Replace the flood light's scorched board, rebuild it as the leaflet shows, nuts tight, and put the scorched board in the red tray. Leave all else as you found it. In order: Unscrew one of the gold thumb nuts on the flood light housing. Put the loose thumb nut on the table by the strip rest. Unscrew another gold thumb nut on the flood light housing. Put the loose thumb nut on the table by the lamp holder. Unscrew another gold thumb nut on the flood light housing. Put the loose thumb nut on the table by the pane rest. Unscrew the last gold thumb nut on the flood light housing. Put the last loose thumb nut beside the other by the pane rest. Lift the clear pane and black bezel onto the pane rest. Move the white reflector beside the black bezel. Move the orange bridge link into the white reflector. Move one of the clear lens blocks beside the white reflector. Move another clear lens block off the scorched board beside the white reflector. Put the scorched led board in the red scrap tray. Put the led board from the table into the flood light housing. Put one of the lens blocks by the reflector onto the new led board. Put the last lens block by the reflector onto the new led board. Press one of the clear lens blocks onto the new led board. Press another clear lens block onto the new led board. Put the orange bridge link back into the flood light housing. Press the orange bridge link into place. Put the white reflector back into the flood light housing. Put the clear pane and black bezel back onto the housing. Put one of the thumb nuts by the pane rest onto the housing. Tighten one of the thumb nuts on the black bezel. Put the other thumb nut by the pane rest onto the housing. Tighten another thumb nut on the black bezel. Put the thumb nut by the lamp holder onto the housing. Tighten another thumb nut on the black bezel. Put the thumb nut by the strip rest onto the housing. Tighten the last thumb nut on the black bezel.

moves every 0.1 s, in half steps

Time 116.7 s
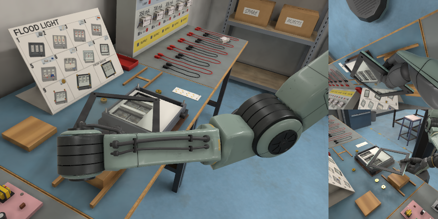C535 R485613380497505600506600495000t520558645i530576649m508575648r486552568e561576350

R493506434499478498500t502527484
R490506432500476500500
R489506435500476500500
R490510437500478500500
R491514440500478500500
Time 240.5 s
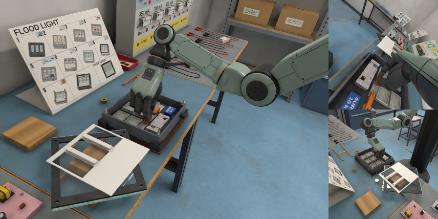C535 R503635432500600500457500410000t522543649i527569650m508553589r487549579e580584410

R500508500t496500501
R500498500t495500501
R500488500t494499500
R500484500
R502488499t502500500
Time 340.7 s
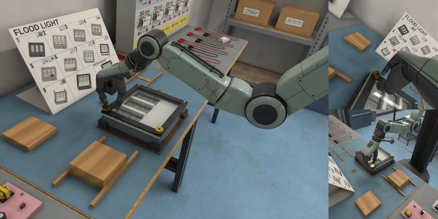C535 R472628434501600500410501543013t520533649i521577650m508552590r487548579e579590393

Ri500502500
R504498499i500502500
hold
hold
R479502497
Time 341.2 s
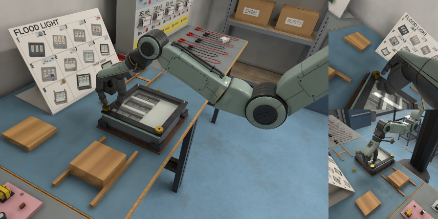C535 R472628434500600500410500543014t520533649i521579650m508552590r487548579e579590393

R463500491
R466498480
R478500471
R475500467
R470498471t508509499
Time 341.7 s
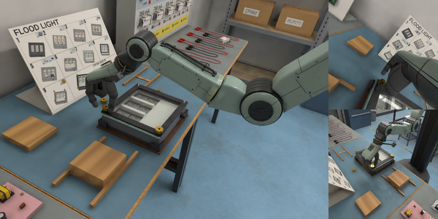C535 R465628428501600500410501543023t517524650i521579650m508552590r487548579e574587392

R489498474t508513498
R521500478t504512498
R544502488t500502500
R547498504t498498501
R532500520t497497501
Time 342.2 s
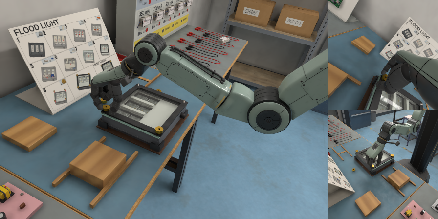C535 R471628424500600500410500543012t521535648i521580650m508552590r487548579e579591389

R518502530t498498500
R526504535i499495499
R535502530i499492499
R513502527i500489499
R479500522i501489498
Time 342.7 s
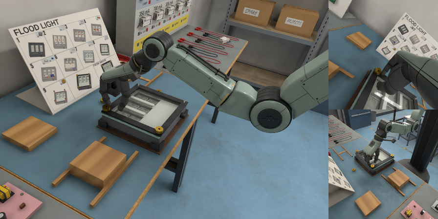C535 R475628433500600500410500543013t519533648i520578650m508552590r487548579e582592392

R463500499i500498499
R466502482i500502500
R473500484
R476496496
R475498492t502502500
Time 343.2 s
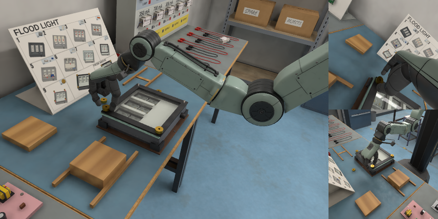C535 R467628431501600500410501544020t516526649i521579650m508553590r487548579e575588393

R472500480t503506500
R473498474t506510499
R483498475t506514498
R516500492t504514498
R547500506t500505499
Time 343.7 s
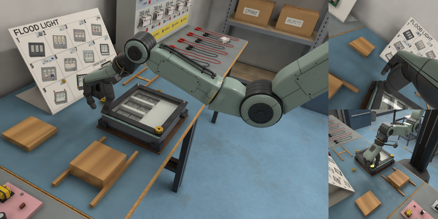C535 R466628426501600500410500543010t522537648i521579650m508553590r487548579e574587391

R549500506t499498500
R535500501t498496501
R527502507
R526504520
R528504528i499490499
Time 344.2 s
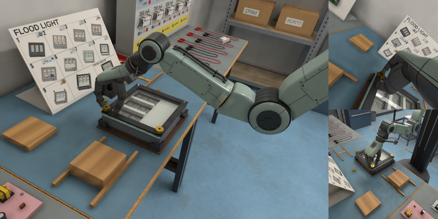C535 R474628429500600500410500543018t520533649i520588651m508552590r487548579e581592391

R521502524i500487499
R486500508i501487499
R451500494i500493499
R448500493i500497499
R464500497i500499499
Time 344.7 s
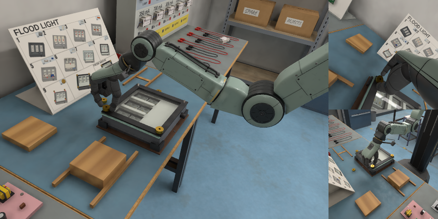C535 R468628431501600500410501544017t518527650i521574649m508552590r487548579e576588393

R473498493i500504500
R475500482t502508499i499505501
R474500474t505512498
R481500476t506514498
R513500493t504514498i500501500
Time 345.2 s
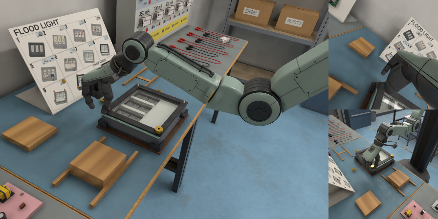C535 R463628426501600500410501543012t521534648i520579650m508553590r487548579e573586391

R547498504t501505499
R551498505t499498500
R535500501t498496501
R527504507t498496501
R526504520i500493499
